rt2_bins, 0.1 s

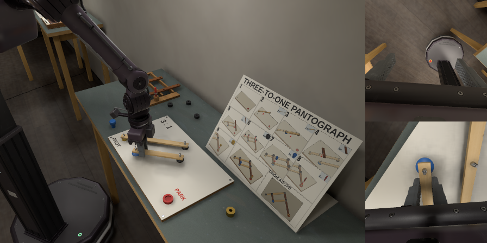R 3 -579 46, 1 0 -100, 99 17 1, 19. L 429 291 355, 0 0 -100, 0 -100 0, 110. Base. Camera -608 -983 704, 74 31 -60, 38 -93 -1

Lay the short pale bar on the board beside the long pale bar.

0 128 128 127 128 128 128 255 128 128 128 128 128 128 0 128 128 128
